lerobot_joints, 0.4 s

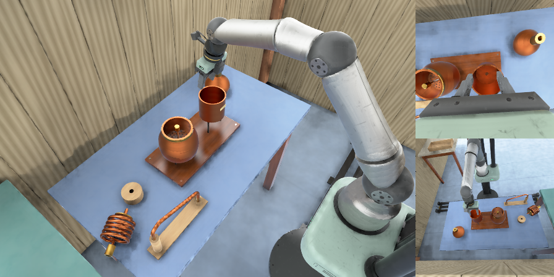R joints -4 36 -14 76 12 56 -11, 686 -53 981, 22 0 -98, -1 -100 0, 54. Torso joints 460. Camera 178 600 1672, 38 -50 -78, -79 -61 1
{"j1.pos": -3.8, "j2.pos": 36.1, "j3.pos": -14.1, "j4.pos": 76.5, "j5.pos": 11.6, "j6.pos": 56.1, "j7.pos": -11.5, "grip.pos": 49, "t1.pos": 459.8}

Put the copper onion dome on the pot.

{"j1.pos": 6.7, "j2.pos": 37.8, "j3.pos": -11.5, "j4.pos": 76.3, "j5.pos": 15.8, "j6.pos": 47.8, "j7.pos": -22.3, "grip.pos": 49, "t1.pos": 459.8}
